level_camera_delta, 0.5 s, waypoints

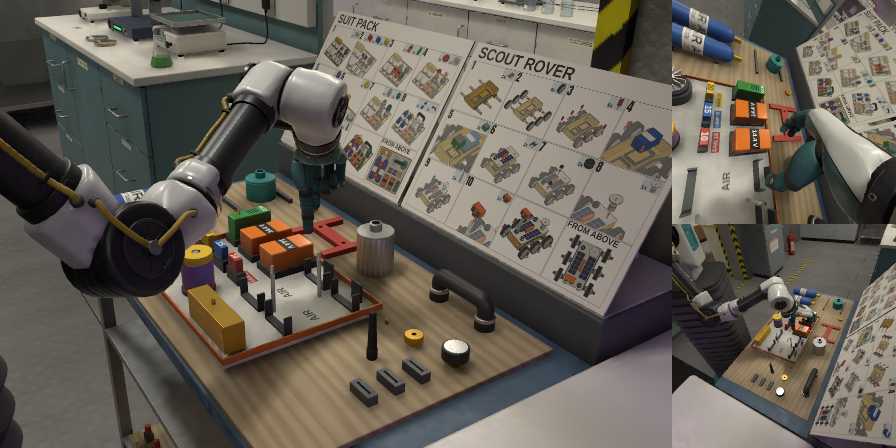R -41 432 988, 0 100 -1, 0 1 100, 71, tips 15 4 125, 24 89 126, 6 90 125, -10 40 66, -21 39 60. Base. Camera 535, 0 42 91, 100 0 0

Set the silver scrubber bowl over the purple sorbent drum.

R604504531501523500501t500501500i499500500m500500500r500500499l500500500 B500500500
